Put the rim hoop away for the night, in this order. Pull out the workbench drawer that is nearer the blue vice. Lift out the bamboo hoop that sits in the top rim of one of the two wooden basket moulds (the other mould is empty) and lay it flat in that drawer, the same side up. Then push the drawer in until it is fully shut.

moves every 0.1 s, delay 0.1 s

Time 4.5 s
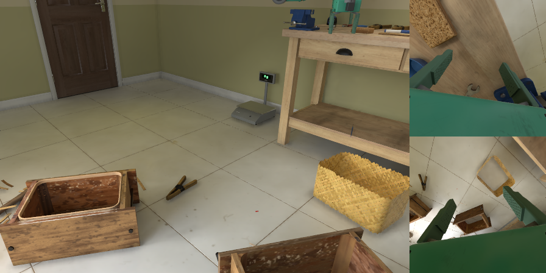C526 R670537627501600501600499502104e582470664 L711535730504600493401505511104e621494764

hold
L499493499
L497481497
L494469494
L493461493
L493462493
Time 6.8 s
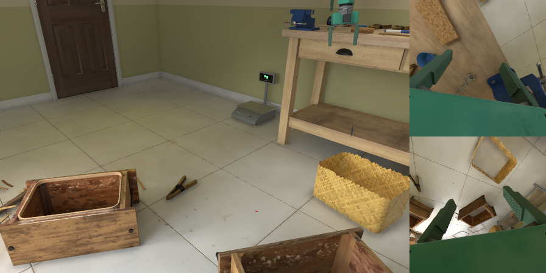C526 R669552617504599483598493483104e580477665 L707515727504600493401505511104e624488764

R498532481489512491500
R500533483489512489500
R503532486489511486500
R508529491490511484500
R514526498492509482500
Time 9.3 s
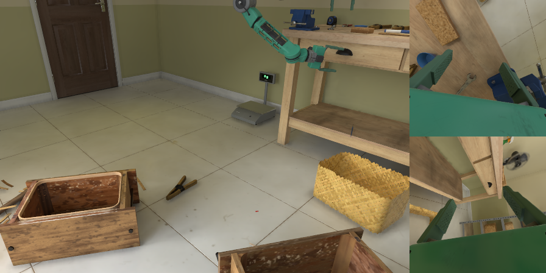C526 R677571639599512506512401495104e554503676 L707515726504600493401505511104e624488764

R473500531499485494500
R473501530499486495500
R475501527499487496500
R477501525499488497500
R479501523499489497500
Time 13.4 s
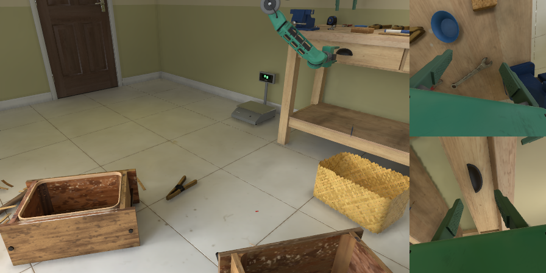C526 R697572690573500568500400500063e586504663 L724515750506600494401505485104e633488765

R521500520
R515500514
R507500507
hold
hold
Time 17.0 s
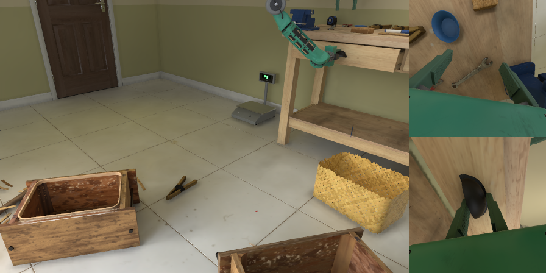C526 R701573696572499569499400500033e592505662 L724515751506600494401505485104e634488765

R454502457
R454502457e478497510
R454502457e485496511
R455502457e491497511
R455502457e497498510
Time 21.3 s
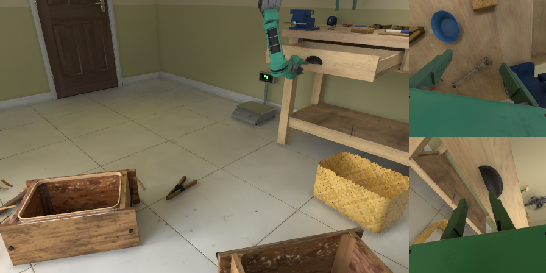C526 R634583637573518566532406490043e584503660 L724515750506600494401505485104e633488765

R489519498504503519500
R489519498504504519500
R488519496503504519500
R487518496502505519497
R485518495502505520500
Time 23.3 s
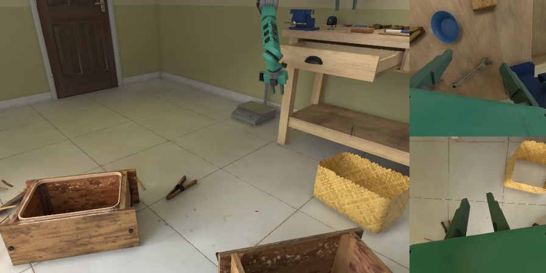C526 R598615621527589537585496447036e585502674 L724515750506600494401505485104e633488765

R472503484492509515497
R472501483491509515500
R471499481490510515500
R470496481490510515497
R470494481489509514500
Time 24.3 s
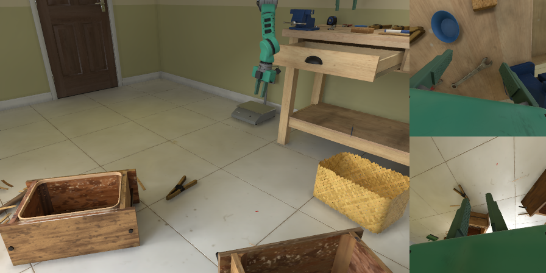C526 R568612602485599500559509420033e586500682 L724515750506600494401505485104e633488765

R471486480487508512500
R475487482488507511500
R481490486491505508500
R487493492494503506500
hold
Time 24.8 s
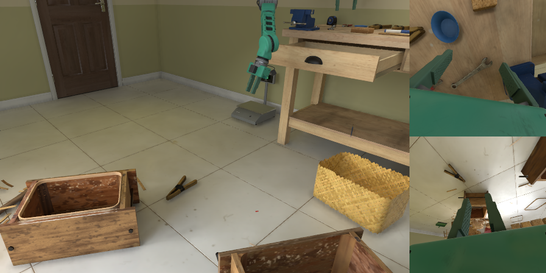C526 R554605593466593484548502412030e587500685 L724515750506600494401505485104e633488765

R498499499
hold
hold
hold
B500498500
B499494499
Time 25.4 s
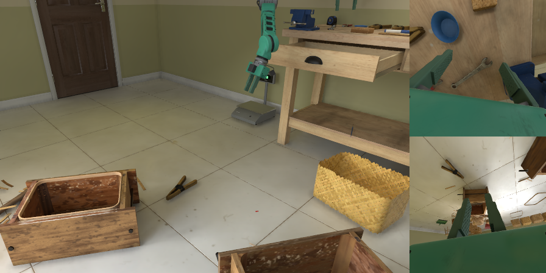C526 R553604592463591482547501412030e587500685 L724515750506600494401505485104e633488765

B497489498
B495484497
B494478496
B493472494
B491467493
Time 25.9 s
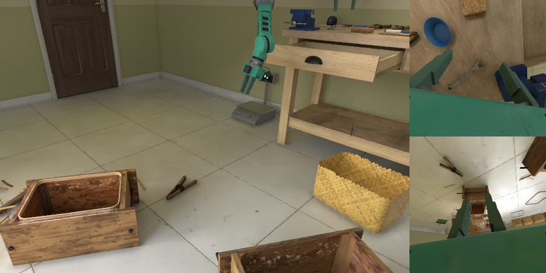C526 R545604587463591482546501411030e582500680 L718515744506600494401505486104e629488760

B490463493
B489459492
B487454491
B486450491
B485446490
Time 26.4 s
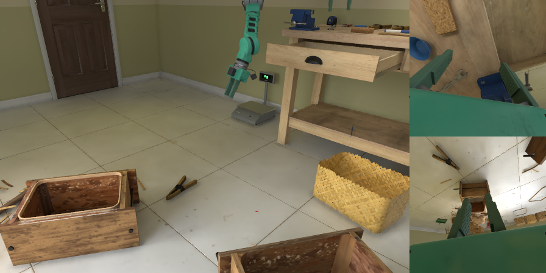C526 R524604573463591483543501410030e565500667 L702515725506600494401505489104e614488745

B484442489
B483439488
B483437488
B482435488
B482432487
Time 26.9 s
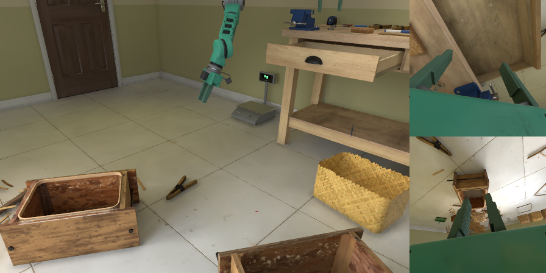C526 R493604555462591485539501408030e538500647 L677515698505600493400505493104e590488723

B481431487
B480430486
B480430486
B480428486
B481429487
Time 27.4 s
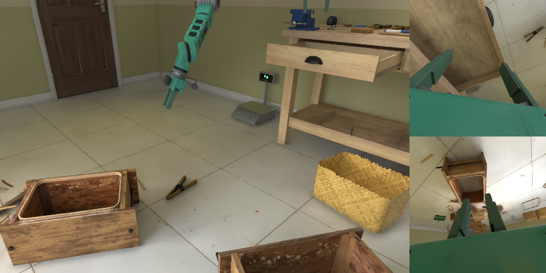C526 R455604535461591487534501406030e505500625 L646515669505600493400505498104e561488698

B481429487
B481431487
B481433487
B482434487
B482436488
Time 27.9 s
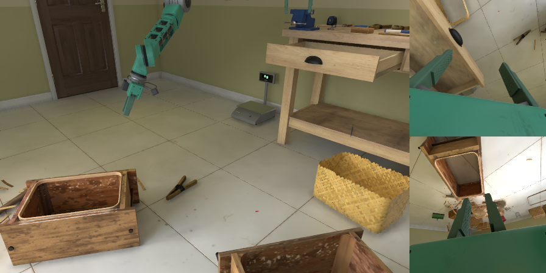C526 R417604517461591489530501404030e471500604 L614515642504600493400505503104e531488675

B483438488
B484441489
B485445489
B486449490
B487452491
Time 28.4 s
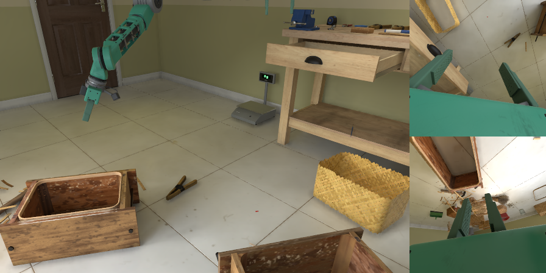C526 R384604504460591490525501403030e441500588 L586515619504600493400505508104e504488656

B488456492
B489461493
B491467494
B493472494
B494477495
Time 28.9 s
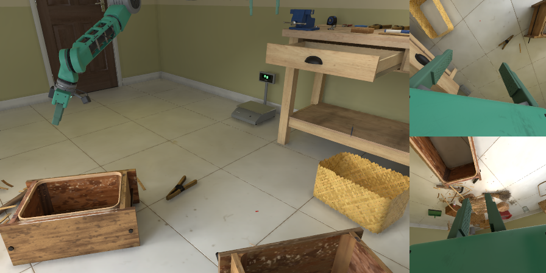C526 R361604496460591492523501403030e420500578 L567515605504600493401505510104e485488644

B495482497
B496487498
B498493498
hold
hold
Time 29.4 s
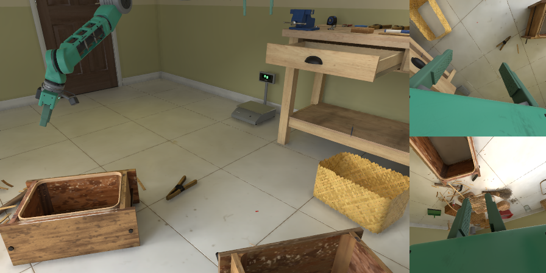C526 R353604493460591492522501402030e411500574 L560515601504600493401505512104e477488639

hold
hold
hold
R500502500 L500501500
R500505500e500505500 L500505500e500505500
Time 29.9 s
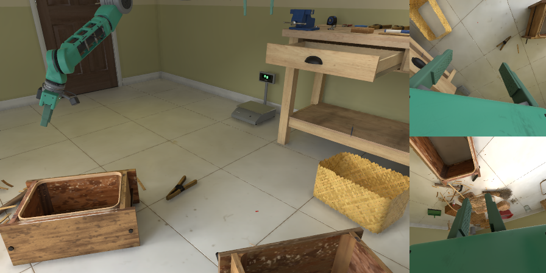C526 R353604493460591492522501402030e411500574 L561515601504600493401505512104e477488639

R500509500e500510500 L500509500e500510500
R500513500e500514501 L500514500e500514500
R500517500e500517501 L500517500e500517500
R500521500e500521500 L500522500e500521500
R500524500e500522499 L500524500e500523500
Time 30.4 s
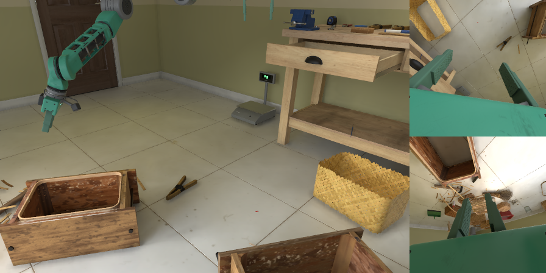C526 R353611493460591492522501402030e411505574 L561522601504600493401505512104e477493639

R500527500e499523498 L500527500e499524500
R500526500e499523499 L500525500e499524500
R500524500e500523500 L500524500e500524500
R500522500e500523500 L500522500e500523500
R500522500e500523500 L500523500e500523500
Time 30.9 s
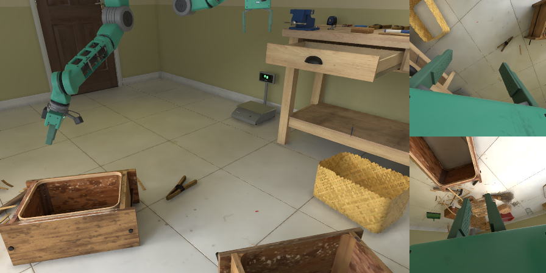C526 R353624493460591492522501402030e411517573 L561535601504600493401505512104e477505639

R500522500e500523500 L500522500e500523500
R500523500e500523500 L500522500e500523500
R500523500e500523500 L500523500e500523500
R500524500e500523500 L500524500e500523500
R500523500e500523500 L500523500e500523500
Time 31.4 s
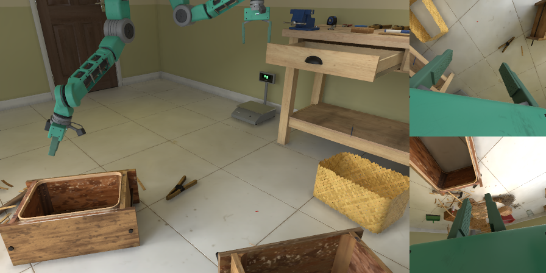C526 R353636493460591492522501402030e411529573 L561546601504600493401505512104e477517639

R500523500e500523500 L500523500e500523500
R500523500e500523500 L500523500e500523500
R500523500e500523500 L500523500e500523500
R500523500e500523500 L500523500e500523500
R500521500e500523501 L500522500e500522500
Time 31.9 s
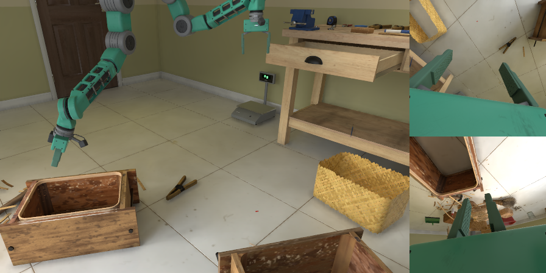C526 R353647493460591492522501402030e411540573 L561558601504600493401505512104e477529639

R500522500e500523500 L500522500e500523500
R500523500e500523500 L500523500e500523500
R500523500e500523500 L500523500e500523500
R500522500e500523500 L500522500e500522500
R500523500e500523500 L500523500e500523500
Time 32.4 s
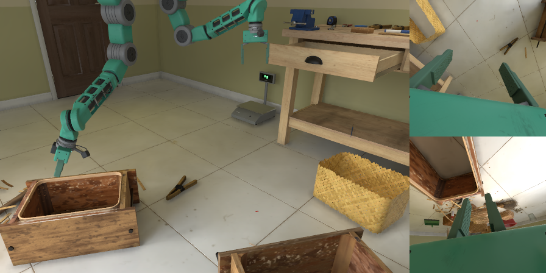C526 R353659493460591492522501402030e411552573 L561570601504600493401505512104e477541639

R500524500e500523500 L500523500e500523500
R500523500e500523500 L500523500e500523500
R500522500e500523500 L500522500e500522500
R500522500e500523500 L500523500e500523500
R500523500e500523500 L500523500e500523500
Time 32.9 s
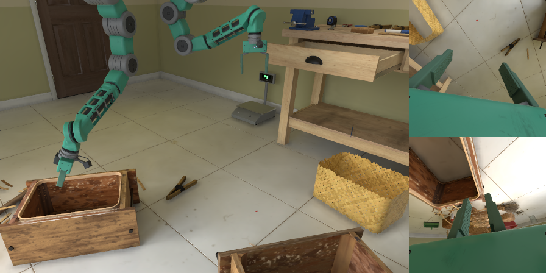C526 R353671493460591492522501402030e411564573 L561581601504600493401505512104e477552639

R500521500e500522500 L500521500e500522500
R500519500e501521501 L500518500e501520500
R500515500e501520502 L500515500e501518499
R500511500e501514502 L500511500e501513500
R500506500e500508501 L500507500e500508500
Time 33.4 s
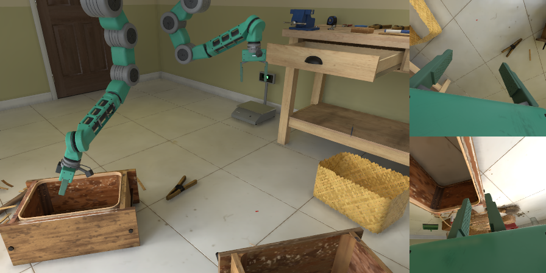C526 R353680493460591492522501402030e411575574 L561591601504600492401505512104e477563639

hold
R500501500
hold
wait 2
R498509502500500500497
R496520504500500500492
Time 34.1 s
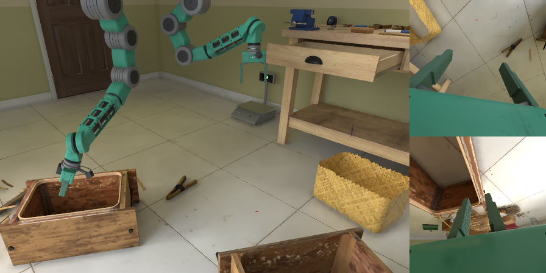C526 R353681493460591492522501402030e411577574 L561592601504600493401505512104e477565639

R494534507499501500500
R493542509499501500489
R495542508
R497537505
R498531502
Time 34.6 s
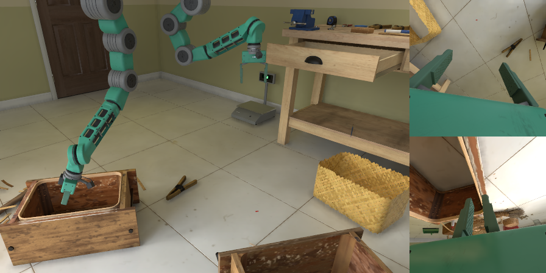C526 R351698497460591492521501402019e409580567 L561592601504600492401505512104e477565639

R499523501
R500512500
R501505500
hold
R500500500
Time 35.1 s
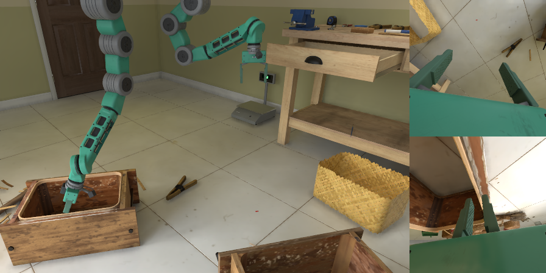C526 R350708497460591492521500402019e406582560 L561592601504600493401505512104e477565639

hold
R499501500
R500502500
R500504500
R500505500
R500506500
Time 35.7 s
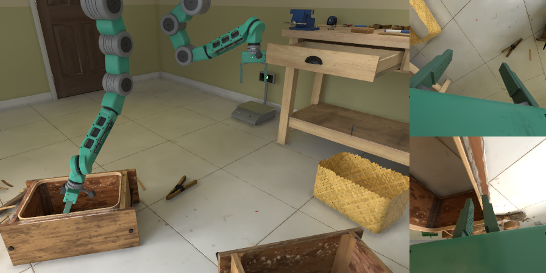C526 R350708497460591492521500402019e406582560 L561592601504600493401505512104e477565639

R500506500
R500506500
R500506500
R501506500
R500506500
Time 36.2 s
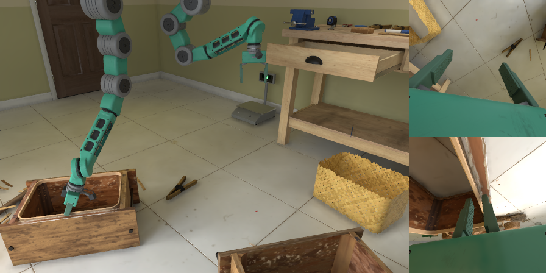C526 R350712497460591492521500402019e405582557 L561592601504600493401505512104e477565639

R500500500
hold
hold
R500500500
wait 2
R500501500
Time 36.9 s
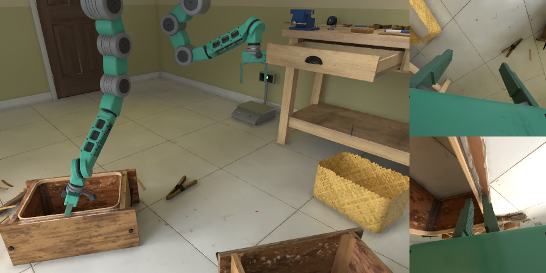C526 R350712497460591492521500402019e404582557 L561592601504600493401505512104e477565639

R501502500500500500481
hold
hold
hold
hold
hold
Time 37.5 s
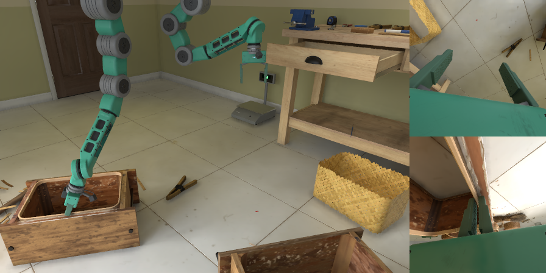C526 R350712496460591492521500402006e404582556 L561592601504600492401505512104e477565639

hold
R500500503
hold
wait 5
R500498503500500499500
R500496503499500499500
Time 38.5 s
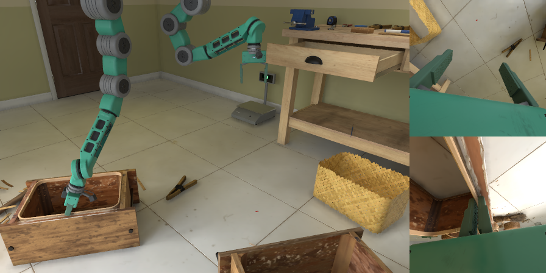C526 R350712496460591491521500402005e404582556 L561592600504600492401505512104e477565639

R500494503
R500493502499500500500
R500494502
hold
hold
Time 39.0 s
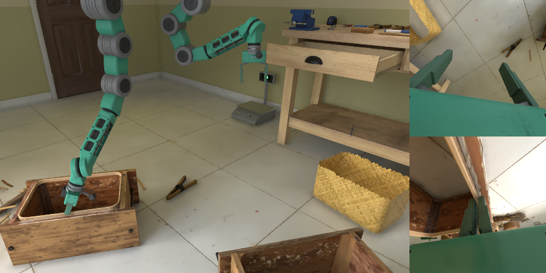C526 R350711496461591489521498402005e405582558 L561592600504600492401505512104e477565639

R500498502
R500500502500500500510
R500500502500500500506
hold
hold
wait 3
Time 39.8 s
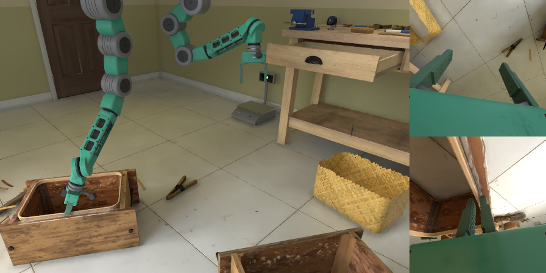C526 R350711497461591490521498402012e405582558 L561592601504600493401505512104e477565639

R499502500
R500504500
hold
R500501500
hold
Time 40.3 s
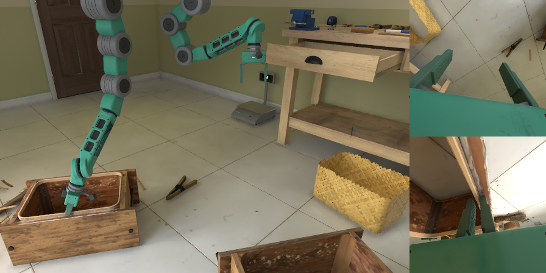C526 R350712497461591489521498402012e405582557 L561592601504600493401505512104e477565639

R500501500501500500488
hold
hold
hold
hold
hold
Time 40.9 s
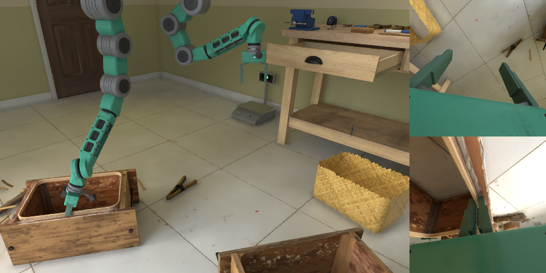C526 R350712496461591490521498402006e404582557 L561592600504600492401505512104e477565639

hold
hold
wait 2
R500497503499500500500
R500495503
R500492503499500500500
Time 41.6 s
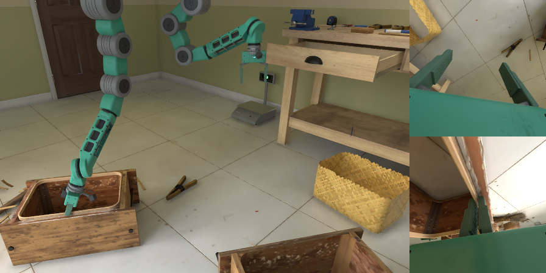C526 R350712496461591489521497402006e405582557 L561592600504600492401505512104e477565639

R500490502
R500489501499500500500
R500490498
R501496502
R501497498
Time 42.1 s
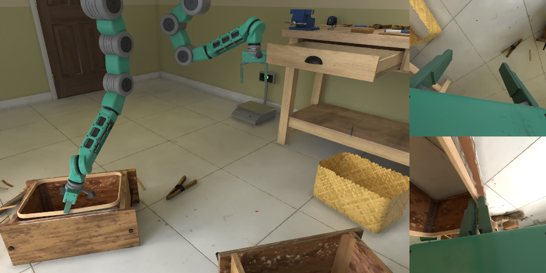C526 R351708495461591487520495402006e406582560 L561592600504600492401505512104e477565639

R501495496
R501492495
R501488497
R500486499501500501500
R499485501502500501500
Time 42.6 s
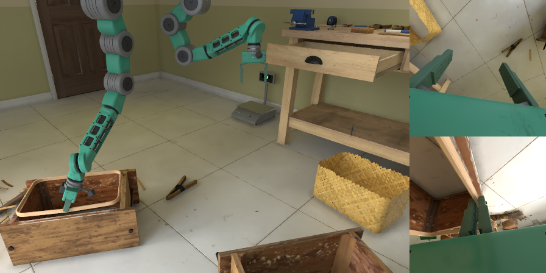C526 R351704494461591488521496402006e407581562 L561592601504600493401505512104e477565639

R499486501
R500490500502500500500
R500496500
hold
hold
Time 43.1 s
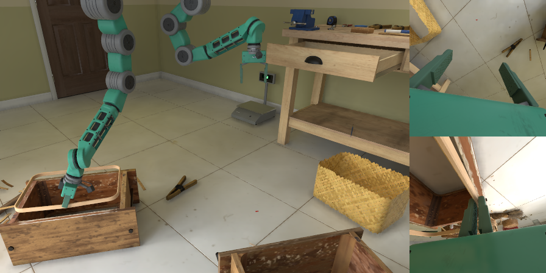C526 R351700494461591490521498402006e408580565 L561592601504600493401505512104e477565639

hold
R500492500
R501483499500499500500
R503472497501497500500
R508465495501494500500
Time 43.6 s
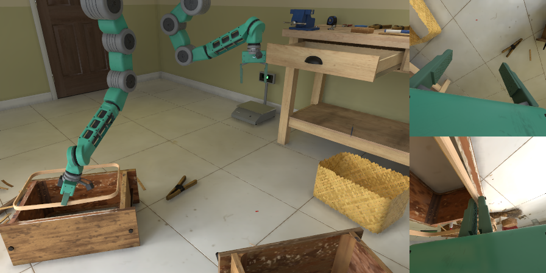C526 R351695493461591489521498402006e409580567 L561592601504600493401505512104e477565639

R515464489500488501500
R522468484500483500500
R526473481500481500500
R526476479500480500500
R527477480500479500500
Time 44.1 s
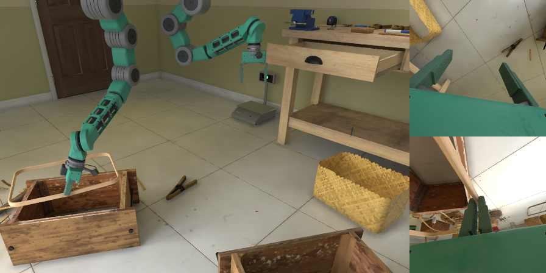C526 R361679486464591480545498411006e411576577 L561592601504600493401505512104e477565639

R527478480501480500500
R528478482501480500500
R528478482500480500500
R528478483500480499500
R529478485500480499500
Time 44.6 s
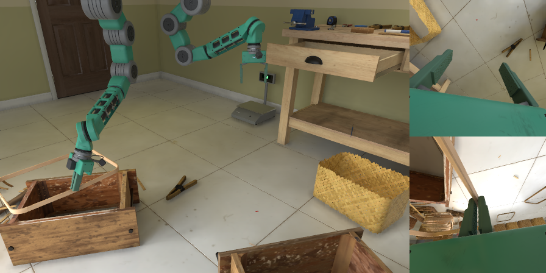C526 R375667477474591469574499433006e409573582 L561592601504600493401505512104e477565639

R530477486500480500500
R531478488500480500500
R532477489500480500500
R532477490500480500500
R532478491500480500500
